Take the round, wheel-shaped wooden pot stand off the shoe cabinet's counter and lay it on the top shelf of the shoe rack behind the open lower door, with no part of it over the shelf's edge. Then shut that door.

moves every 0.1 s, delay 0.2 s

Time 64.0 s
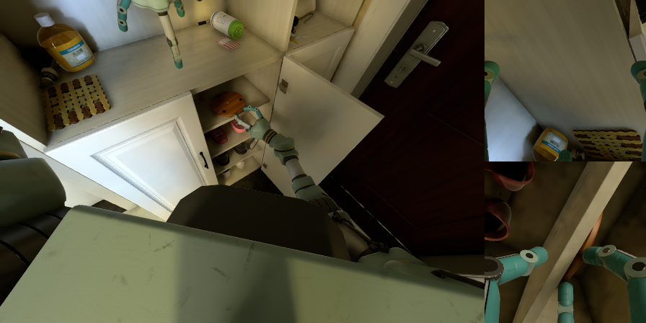C560 R505636389431499572500400500044t500470646i526515646m474515646e561624278 L458550369475589538549546426142t500582647i571459647m429459647e411504313

R522496479
R536494464
R542493455e546524457
R544492452e546520455
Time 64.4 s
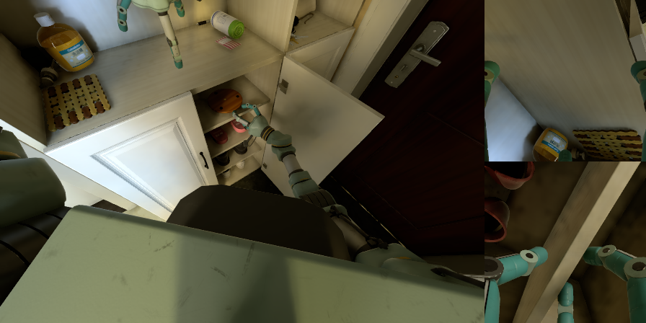C560 R507635389431500572500400500044t500470646i526515646m474515646e565625276 L458550368475589538549546425142t500582647i571459647m429459647e411504313

R539492458e539514460
R531494466e530508469
R520495478e519504481
R510497488e508501491
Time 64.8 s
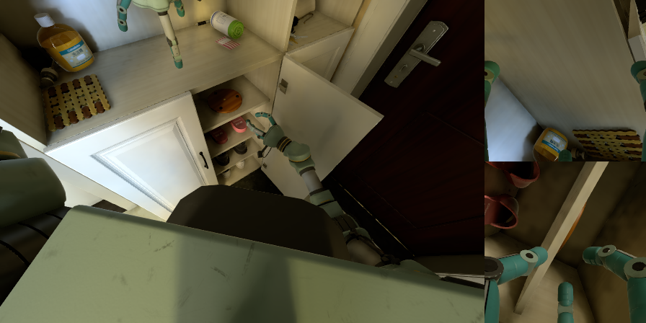C560 R520634375431500572500400500044t500470646i526515646m474515646e578631264 L458550369475589538549546426142t500582647i571459647m429459647e410504313

Re502500498
hold
hold
hold
